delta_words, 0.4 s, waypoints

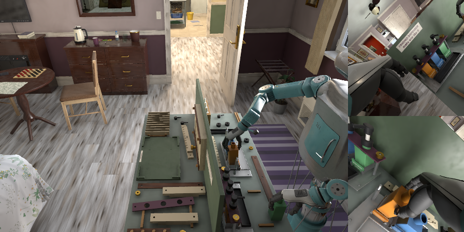R 326 918 1076, 7 99 -8, -100 7 -3, 47, tips 15 12 125, 21 74 126, 4 74 125. L 407 812 588, -20 98 5, 95 21 -25, 60, tips 15 -9 125, 21 -84 125, 4 -85 125. Base. Camera 1050, -1 54 84, 100 2 0

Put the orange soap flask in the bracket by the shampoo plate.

R right 10 down 29 near 10 tipaway 4 tipleft 4 close 15t501513499i500492499m500495499 L right 0 close 1t500500500i500500500m500500500 B500500500
